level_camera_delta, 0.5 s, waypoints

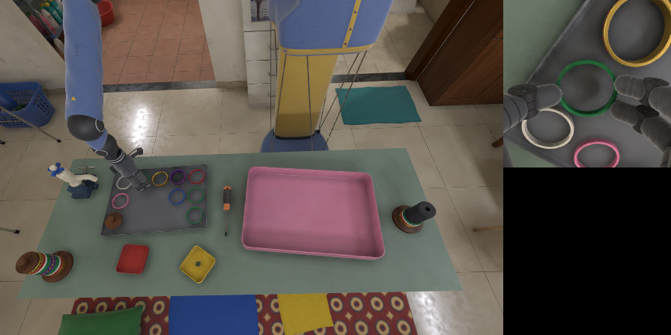R -517 887 432, 1 100 -1, 65 -2 -76, 52, tips 0 -38 164, 15 37 165, -15 37 166. Base. Camera 914, -3 88 48, 100 4 0

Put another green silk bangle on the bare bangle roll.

R552405492500496500485t500505498i500495498m500496499 B500500500
